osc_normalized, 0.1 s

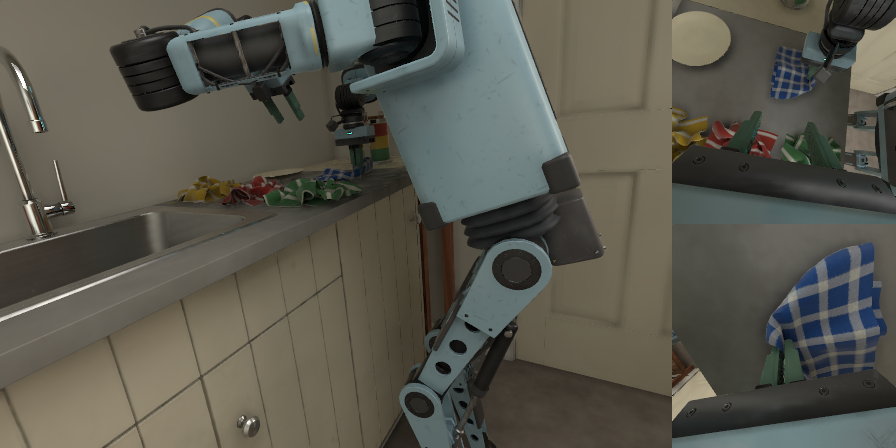R 322 -169 937, -1 1 -100, 100 -8 -1, 4. L 409 15 1105, -4 -57 -82, -100 7 -1, 60. Base. Camera -163 771 1064, 51 -82 -26, -86 -50 -12

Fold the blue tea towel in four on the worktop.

[0.000, 0.000, 0.000, 0.000, 0.000, 0.000, 0.89, 0.000, 0.000, 0.000, 0.000, 0.000, 0.000, -0.10, 0.000, 0.000, 0.000]
